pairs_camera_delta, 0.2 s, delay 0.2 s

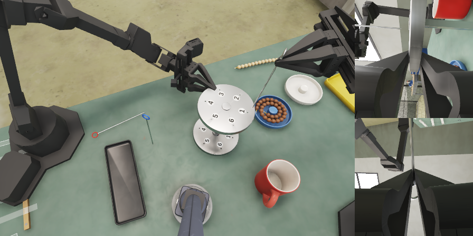R 176 -96 351, -98 16 15, 7 88 -47, 2. L 91 -79 549, 79 53 -30, 0 49 87, 10. Camera 599, 1 -48 -88

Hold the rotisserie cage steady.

R: position x=+1 y=+2 z=+14 rotation rx=-0.7 ry=-0.9 rz=+1.1 grip=-2 | L: grip=-3
